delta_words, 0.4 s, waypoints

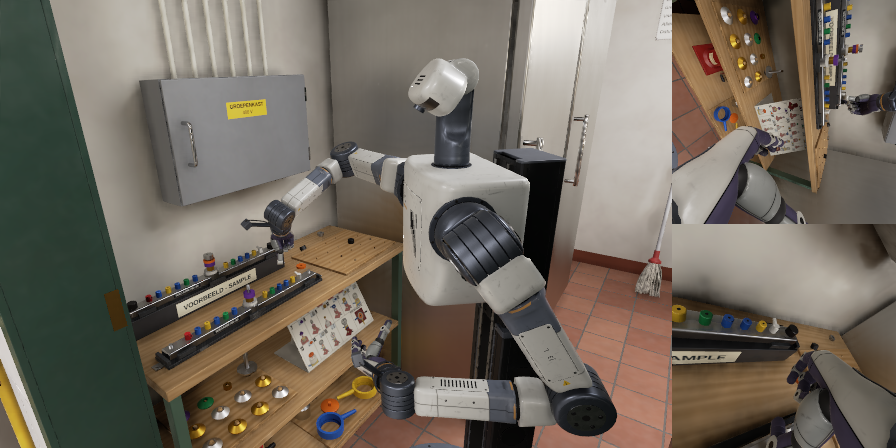R -216 568 1229, 0 100 0, -17 0 99, 29, tips 16 16 108, 16 77 109, 7 44 73, -10 40 66, -21 39 59. L 63 609 859, 23 -25 94, 67 -66 -34, 96, tips 15 12 123, 21 -106 124, 4 -106 125, -13 -107 122, -28 -104 102. Base. Camera 662, -2 34 94, 100 4 0

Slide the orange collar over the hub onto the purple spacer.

R right 56 down 66 away 134 tipaway 0 close 1t501500498i501500499m500500501r500500500l500500501 L right 0 tipaway 0 B500500500
